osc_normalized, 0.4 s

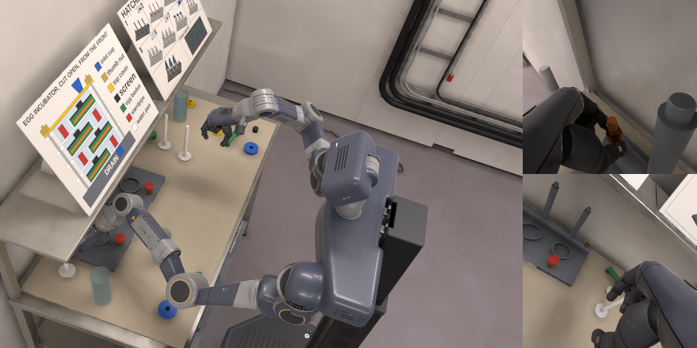R 464 -267 1116, 5 0 -100, 100 -5 5, 25, tips 15 19 125, 15 75 125, 6 43 74, -10 40 66, -21 39 59. L 761 130 926, 49 -12 -86, -38 -92 -9, 3, tips 21 -35 124, 15 -63 125, 7 -45 62, -10 -43 56, -22 -42 51. Base. Camera 184 898 2344, 6 -66 -75, -94 -28 17

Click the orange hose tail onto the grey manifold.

[0.000, 0.000, 0.000, 0.000, 0.000, 0.000, 0.47, 0.000, 0.000, 0.000, 0.000, 0.000, 0.000, 0.000, 0.000, 0.000, 0.000, 0.000, 0.000, 0.000, 0.000, 0.000, -0.002, 0.004, 0.016, 0.000, 0.000, 0.000, 0.92, 0.008, 0.244, 0.127, -0.050, -0.255, 0.137, 0.000, 0.000, 0.000, 0.000, 0.000, 0.000, 0.000, 0.000, 0.000, 0.000, 0.000, 0.000]
